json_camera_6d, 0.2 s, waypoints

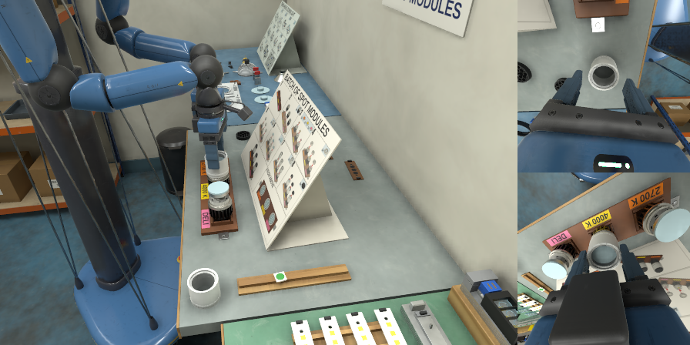R -110 -39 953, 3 83 56, 9 -56 83, 58. L -152 -147 1188, 4 83 56, -100 -2 10, 74. Base. Camera 605, -4 -83 -56
{"right": {"position": [-0.110, -0.039, 0.953], "rotation": [-0.995, -0.023, 0.096, 0.092, -0.557, 0.825], "gripper": 0.058}, "left": {"position": [-0.152, -0.147, 1.188], "rotation": [-0.092, 0.557, -0.825, -0.995, -0.019, 0.098], "gripper": 0.074}, "base": [0.000, 0.000, 0.000]}

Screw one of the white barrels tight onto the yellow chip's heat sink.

{"right": {"position": [-0.109, -0.032, 0.957], "rotation": [-0.995, -0.023, 0.096, 0.092, -0.557, 0.825], "gripper": 0.051}, "left": {"position": [-0.152, -0.147, 1.188], "rotation": [-0.092, 0.557, -0.825, -0.995, -0.019, 0.097], "gripper": 0.074}, "base": [0.000, 0.000, 0.000]}
